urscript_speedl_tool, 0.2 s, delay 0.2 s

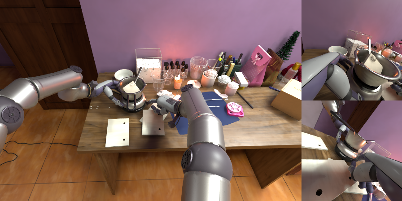R 49 627 533, -20 95 24, -59 -32 75, 0, tips 36 86 104, 30 126 132, 5 28 84, -11 25 77. L -125 587 603, 77 64 -9, -11 0 -99, 92, tips 17 3 137, 28 -107 138, 5 -106 138, -16 -102 134. Camera 634, 1 71 70, 100 -2 0

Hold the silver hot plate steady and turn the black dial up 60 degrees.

speedl(in_tool([-0.007, 0.003, 0.009, 0.00, 0.00, 0.00]), a=5) # right
rq_move(255) # right
set_thumb([0.000, 0.000, 0.000]) # right
set_index([0.000, 0.000, 0.000]) # right
set_middle([0.000, 0.000, 0.000]) # right
set_ring([0.000, 0.000, 0.000]) # right
speedl(in_tool([0.000, 0.000, 0.000, 0.00, 0.00, 0.00]), a=5) # left
rq_move(68) # left
set_thumb([0.000, 0.000, 0.000]) # left
set_index([0.000, 0.000, 0.000]) # left
set_middle([0.000, 0.000, 0.000]) # left
set_ring([0.000, 0.000, 0.000]) # left
